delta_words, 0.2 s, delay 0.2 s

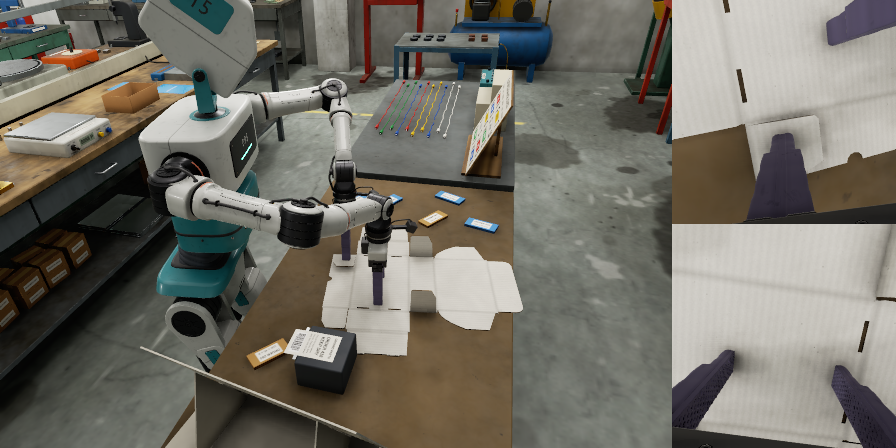R 73 885 1045, 0 100 0, -13 0 -99, 104. L -16 879 1187, -2 97 -25, -12 -25 -96, 0. Base. Camera 1700, -3 54 84, 100 5 0

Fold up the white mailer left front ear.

R left 1 down 14 near 1 tipaway 0 open 1 L right 8 up 40 away 48 tipaway 7 tipright 1 B500500500
